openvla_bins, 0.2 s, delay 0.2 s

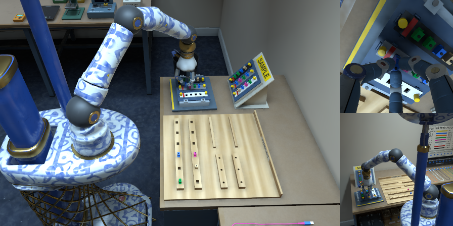R 75 -147 1383, 0 72 70, 99 -11 12, 9, tips 0 -11 146, 11 6 147, -13 6 147. Base. Camera 962, -1 -70 -71

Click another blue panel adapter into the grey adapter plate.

128 129 129 128 128 128 0 128 128 128 128 128 128 128 128 128 128 128 128
